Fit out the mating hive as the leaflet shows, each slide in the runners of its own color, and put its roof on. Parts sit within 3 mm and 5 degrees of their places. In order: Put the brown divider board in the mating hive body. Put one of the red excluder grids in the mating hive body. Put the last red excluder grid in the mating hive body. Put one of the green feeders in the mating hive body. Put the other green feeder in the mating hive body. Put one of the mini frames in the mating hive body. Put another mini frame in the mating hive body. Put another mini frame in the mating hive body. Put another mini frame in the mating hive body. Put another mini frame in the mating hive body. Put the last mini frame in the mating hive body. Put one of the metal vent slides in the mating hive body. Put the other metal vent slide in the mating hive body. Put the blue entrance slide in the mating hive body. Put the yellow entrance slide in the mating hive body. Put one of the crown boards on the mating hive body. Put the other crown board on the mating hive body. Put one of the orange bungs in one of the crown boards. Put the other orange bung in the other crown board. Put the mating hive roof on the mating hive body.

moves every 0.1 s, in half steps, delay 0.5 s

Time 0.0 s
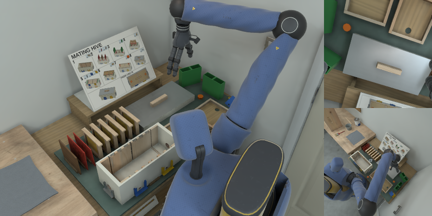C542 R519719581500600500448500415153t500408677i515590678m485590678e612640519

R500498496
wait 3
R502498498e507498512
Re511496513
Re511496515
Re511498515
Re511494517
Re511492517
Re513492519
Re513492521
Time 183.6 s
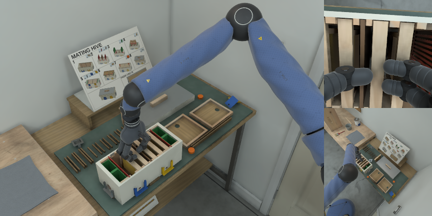C542 R467761471501600499427500431013t500481658i515516660m485516660e564619489

Rt500496500i500504500m500504500
Rt500496500i500505500m500505500
hold
hold
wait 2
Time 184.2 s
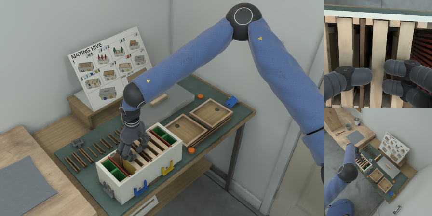C542 R467761471501600498427500432017t500479658i515518660m485518660e564619489

hold
R504488498
R504478500
R502462506
R501454514e503482490
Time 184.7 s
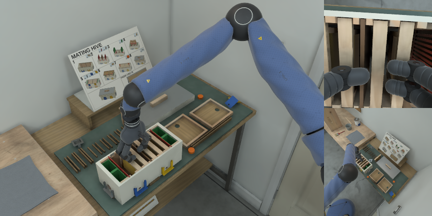C542 R467761471501600498427500432023t500477658i515522660m485522660e564619489

R498460534e501486492
R494474557e498500498
R489490577e492512502
R486498591e486518503
R486502597e480524505
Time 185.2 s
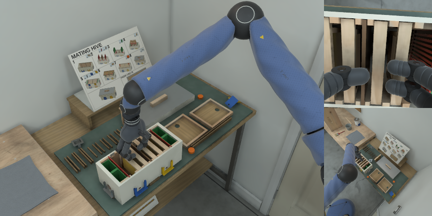C542 R467756472501600498427499432023t500477658i515522660m485522660e566615488

R486504599e478528505
R486508597e474532504
R488510595e470536504
R486510595e468540504
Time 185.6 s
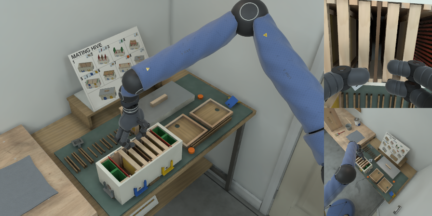C542 R465752485501600498427499431023t500477658i515522660m485522660e566615488

R486512597e464546504
R486512595e460552503
R486512595e460554501
R489516587502500502500e456556499
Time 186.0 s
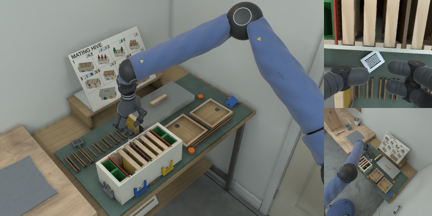C542 R461754507501600498427499431023t500477658i515522660m485522660e562620489

R491516577
R495508544
R501500514
hold
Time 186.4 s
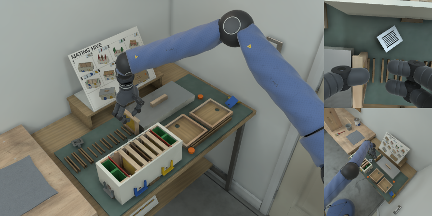C542 R457758528501600498427499432023t500477658i515522660m485522660e556628489

hold
hold
hold
hold
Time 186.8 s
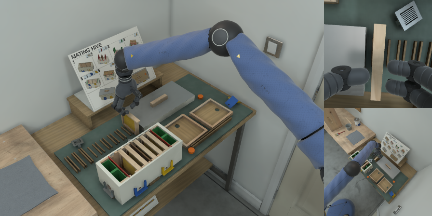C542 R454761541501600498427499432023t500477658i515522660m485522660e552634489

R502498498
R502496498
hold
hold
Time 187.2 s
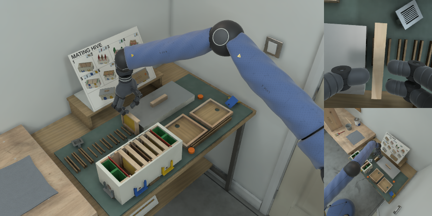C542 R454761541501600498427499432023t500477658i515522660m485522660e552634489

hold
R504504498
R506512498
R506518498
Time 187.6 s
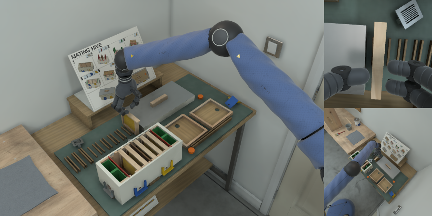C542 R454761541501600498427499432023t500477658i515522660m485522660e552634489

R506520498500498502500
R506522496
R506518498
R504510500
R502504498
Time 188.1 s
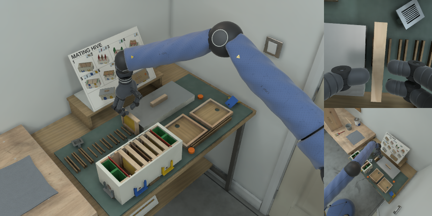C542 R454764541501600498427499432023t500477658i515522660m485522660e551635490

R502500498
hold
hold
hold
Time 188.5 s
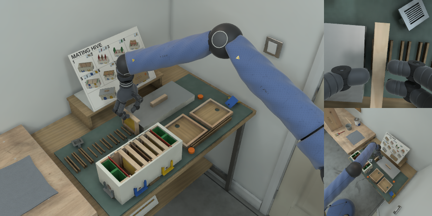C542 R455769541500600498428499431023t500477658i515522660m485522660e552637491

R504496498
R506494498
hold
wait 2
Rt500506501i500495500m500495500
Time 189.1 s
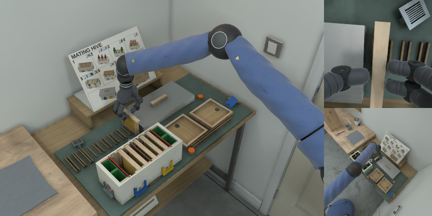C542 R455769541500600498428499431023t500477658i515522660m485522660e552638491

hold
Rt500506500i500495500m500495500
Rt500504500i500494500m500495500
Rt500499499i500499499m500499499
Rt500501498i500498498m500498498
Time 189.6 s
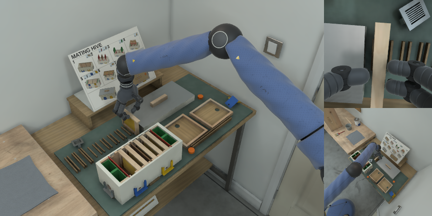C542 R455769541500600498428499431022t500477659i515521660m485521660e552638491

Rt500502497
Rt500503498i500498499m500498499
hold
Rt500504498i500497499
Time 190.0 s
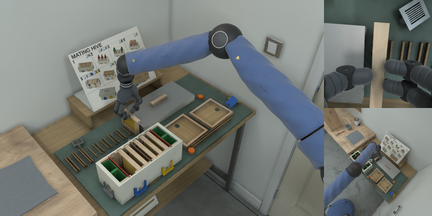C542 R455769541500600499428499431013t500481660i515517661m485517661e552637491

Rm500497499
R504492498t500505498i500496499
R504488498
R504476498
R504462498
R504440498
R504424496
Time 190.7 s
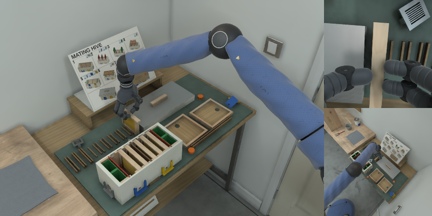C542 R455769541500600498428499431013t500481659i515517660m485517660e552637491

R503416490
R503418480
R502426464
R503434446e496462472
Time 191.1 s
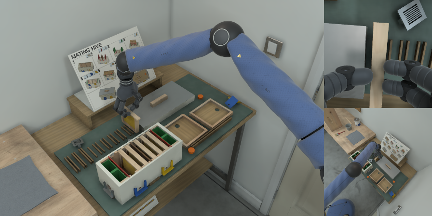C542 R455762541500600499428499431013t500482659i515517660m485517660e554633490

R501442428
R503448414
R502454406
R502456404500502498500
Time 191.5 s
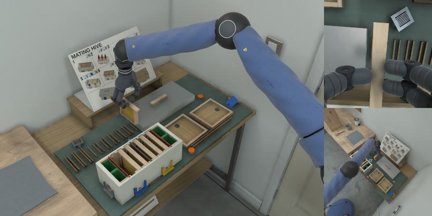C542 R455744535499600499428499431013t500482659i515517660m485517660e556623486

R502466402
R502474400
R503486396e499486488
R503492396e495490488
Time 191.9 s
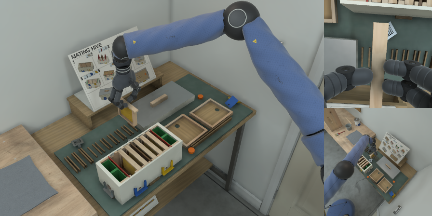C542 R455734519499600499428499431013t500482659i515517660m485517660e561612482

R501496394e491496489
R501498396e487502489
R501498396e485502489
R501500396e483504489
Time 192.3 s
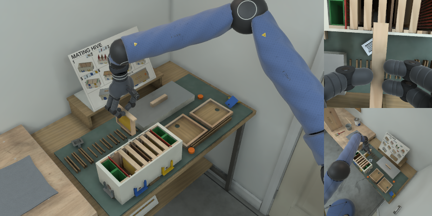C542 R455729498500600500427500431013t500482659i515517660m485517660e564606478

R502512404e478510493
R503522418e476518498
R501518452e480516499
hold
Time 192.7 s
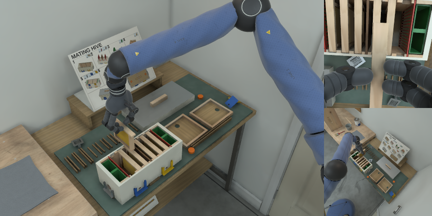C542 R455729475500600500427500431013t500482659i515517660m485517660e564603475

hold
R504494500
hold
hold
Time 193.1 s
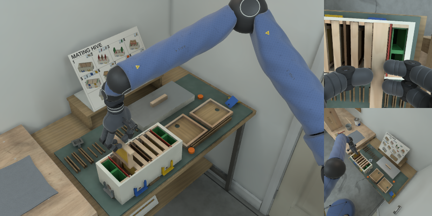C542 R455733459501600500427500431013t500482659i515517660m485517660e560604474

hold
R502496500
Ri500495497m500496499
hold
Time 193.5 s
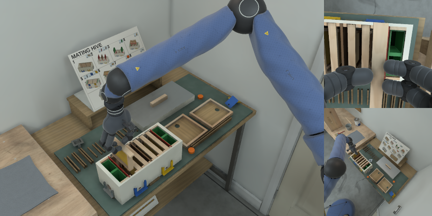C542 R455733458500600499427500431013t500482659i515517660m485517660e560604474

hold
R502508498
R502522498
R502540498498500500500
R502554498498498498500
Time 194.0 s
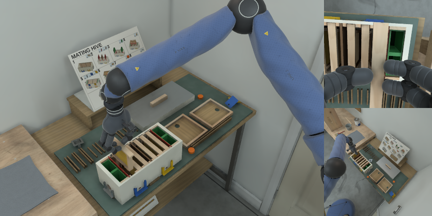C542 R455733458500600499427500431013t500482659i515517660m485517660e560604474

R504562500498498496500
R504564498496500498500
R506556498e473542512
R506544498498500500500
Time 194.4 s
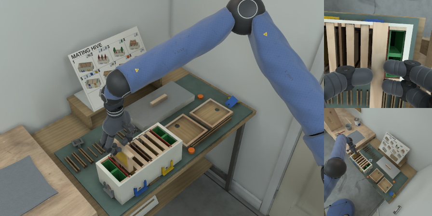C542 R455737458500600499427500431013t500481659i515516660m485516660e559607475

R504526498
R504516498
R502510498500500500500
R502508498
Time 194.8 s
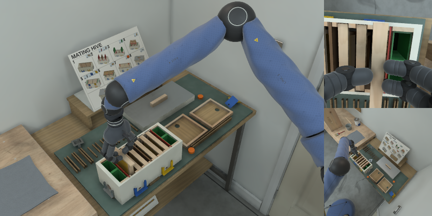C542 R455751458503600496428499431013t500481659i515516660m485516660e554615478

R502506500
R504504500
R502502502
R498498504
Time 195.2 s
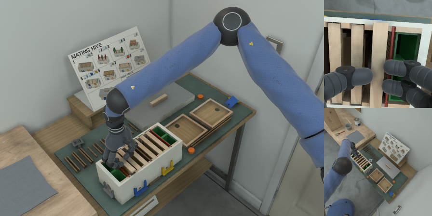C542 R455757458503600496428499431013t500481659i515516660m485516660e552618478

R498498504
R500500502502500502500
R500502502504500504500
R502502500504500504500
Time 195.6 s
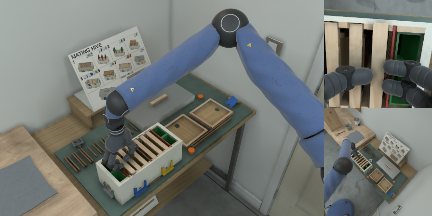C542 R455759458503600496428500431013t500481659i515516660m485516660e551619479

R504500498502500504500
R506500498
R506498498502500502500
hold
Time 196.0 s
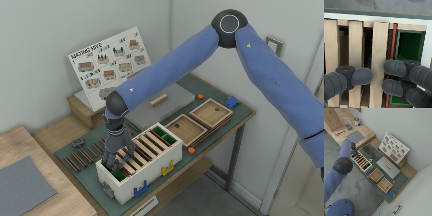C542 R454760459503600497428500431013t500481659i515516660m485516660e551619479

R504496498500500500500
hold
Rt500504498i500497499m500497499
Rt500501500i500499500m500499500
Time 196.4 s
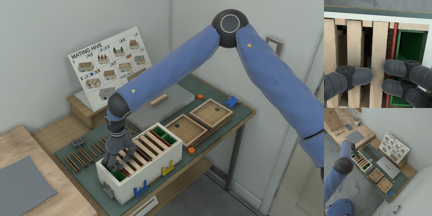C542 R455761458501600498428499431013t500481659i515516660m485516660e552619479

Rt500499500i500501500m500501500
Rt500497500i500502500m500502500
Rt500496500i500504500m500504500
Rt500495500i500505500m500505500
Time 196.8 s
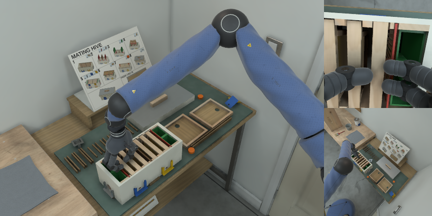C542 R455761458500600499428499431013t500481659i515516660m485516660e552619479

hold
hold
hold
Rm500501500
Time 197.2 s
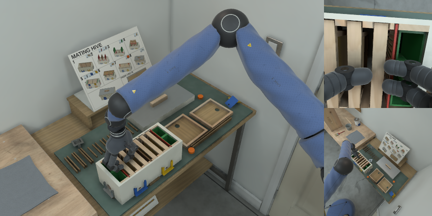C542 R455761458500600499428499431017t500479659i515518660m485518660e552619479

R502496500
R502488500
R502476500
R504460498
R504452498t500501500
R504458498t500501499
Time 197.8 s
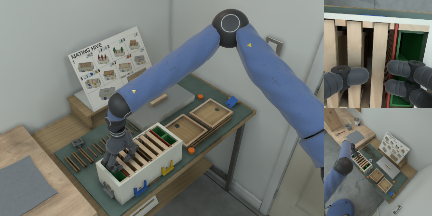C542 R455761458500600499428499431024t500475659i515522660m485522660e552619479

R502472500
hold
R502494500
hold
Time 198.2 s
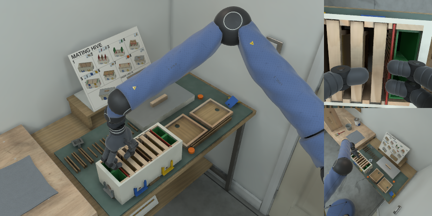C542 R455754458500600499428499431024t500476659i515522660m485522660e554616479

hold
hold
Rt500500501
Rt500492508i500508507m500508507
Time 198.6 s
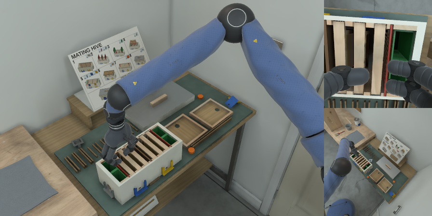C542 R455751458500600499428499431023t500476658i515522660m485522660e555614478

Rt500472519i500529518m500529518
Rt500453519i500547519m500547519
Rt500443510i500554511m500554511
Rt500459501
Rt500478497
Rt500491498i500511498m500511498
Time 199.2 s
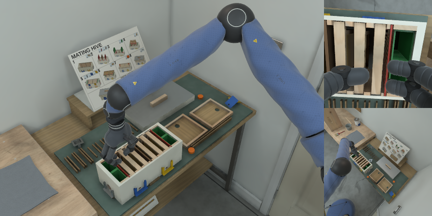C542 R455751458500600499428499431031t500472663i515526664m485526664e555614478

hold
R502496502t500503500i500498499m500498499
R491488511502502504500t500512500i500489500m500489500e489500491
R477480521504506506500m500489499
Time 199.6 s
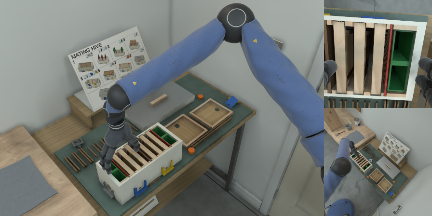C542 R455751458500600499428499431147t500413678i515582680m485582680e555614478

R470478528506508508500t500510499i500490499m500490499
R468486532506508508500t500508499i500490499m500490499
R466490534507508510500i500490500m500489500
R464494534507508510500t500506500i500489500m500488500
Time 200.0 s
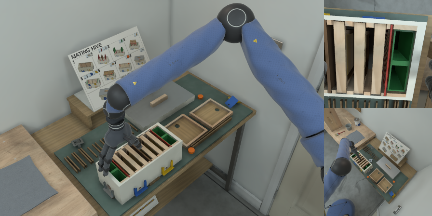C542 R454751459500600499428499431153t500411678i515586679m485586679e555613477

R464494534507508510500t500506500i500488500m500488500
R464498534509508509500t500508500i500489500m500488500
R466502532509508509500t500508500i500489500m500488500
R468508530509508509500t500509500i500488500m500488500
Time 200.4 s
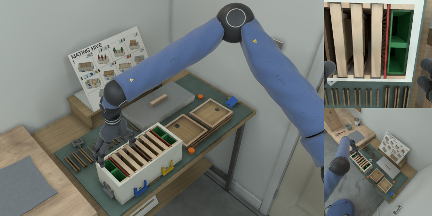C542 R447748465495600503424498435125t500425677i515572678m485572678e553614476

R468512530507508510500t500509500i500488500m500488500e471524492
R468516530506506508500t500509500i500488500m500488500
R468518530508506507500t500509500i500488500m500489500
R470522530508508507500t500509500i500495500m500495500
